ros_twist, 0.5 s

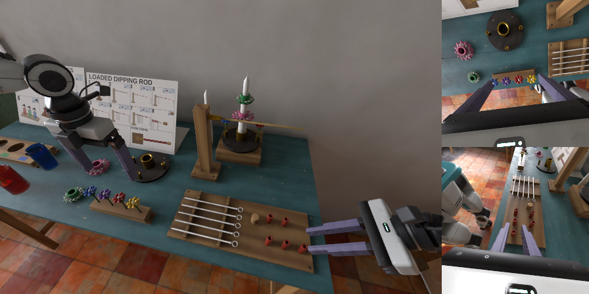R 367 -168 80, 0 71 -70, 100 -1 0, 32. L 395 382 170, 0 0 -100, 0 -100 0, 128. Base. Camera 151 18 556, 71 16 -68, 22 -98 0

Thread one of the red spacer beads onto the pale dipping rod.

right_twist: {linear: {x: -0.003, y: -0.001, z: -0.026}, angular: {x: 0.00, y: 0.00, z: 0.00}}
right_gripper: {position: 0.032}
left_twist: {linear: {x: 0.000, y: 0.000, z: 0.000}, angular: {x: 0.00, y: 0.00, z: 0.00}}
left_gripper: {position: 0.128}
cmd_vel: {linear: {x: 0.000, y: 0.000}, angular: {z: 0.000}}
